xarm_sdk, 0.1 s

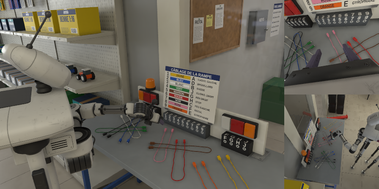R 722 280 158, 60 45 -66, 59 -80 -1, 70. Base. Camera 204 -857 800, 34 87 -35, 92 -38 -6
arm.set_servo_cartesian([721.9, 280.3, 158.4, -179.1, -48.3, 35.7])
arm.set_gripper_position(543)
base.move(0.0, 0.0, 0.0)

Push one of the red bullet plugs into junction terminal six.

arm.set_servo_cartesian([772.2, 255.8, 116.8, -179.1, -37.1, 47.3])
arm.set_gripper_position(305)
base.move(-0.1, 0.0, 0.0)
